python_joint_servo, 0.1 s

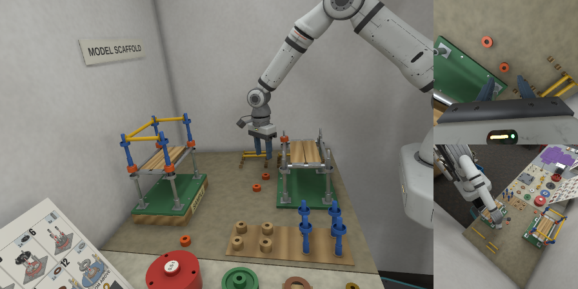R joints 1 39 101 0 41 -62, 608 -7 906, 0 0 -100, 88 -48 0, 50. Torso joints 528. Base. Camera 262 864 1317, 50 -79 -35, -86 -49 -14
arm.servo_j([0.014, 0.677, 1.759, 0.004, 0.708, -1.084])
arm.gripper.move(0.050)
torso.move(0.528)
base.move(0.000, 0.000, 0.000)

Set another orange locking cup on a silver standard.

arm.servo_j([0.005, 0.723, 1.770, 0.003, 0.651, -1.232])
